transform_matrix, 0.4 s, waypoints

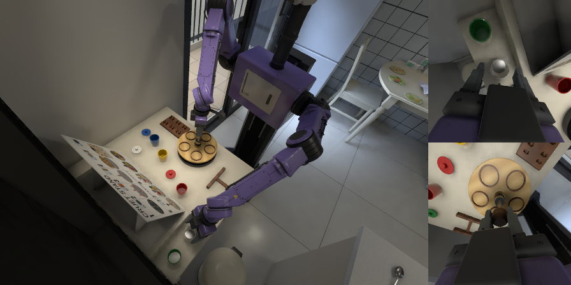R 413 -86 169, 0 1 -100, -72 -69 0, 33. L 718 210 82, 34 -16 -93, -42 -91 0, 65. Base. Camera 874 325 885, -51 -35 -79, -69 71 14
right matrix: 0.695 -0.719 0.002 0.413 -0.719 -0.695 0.005 -0.086 -0.003 -0.005 -1.000 0.169; gripper: 0.033
left matrix: 0.841 -0.418 0.343 0.718 -0.385 -0.909 -0.161 0.210 0.379 0.003 -0.926 0.082; gripper: 0.065
base: 0.000 0.000 0.000

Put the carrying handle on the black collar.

right matrix: 0.695 -0.719 0.001 0.411 -0.719 -0.695 0.000 -0.086 0.000 -0.001 -1.000 0.166; gripper: 0.000
left matrix: 0.842 -0.418 0.342 0.718 -0.386 -0.909 -0.159 0.208 0.377 0.002 -0.926 0.082
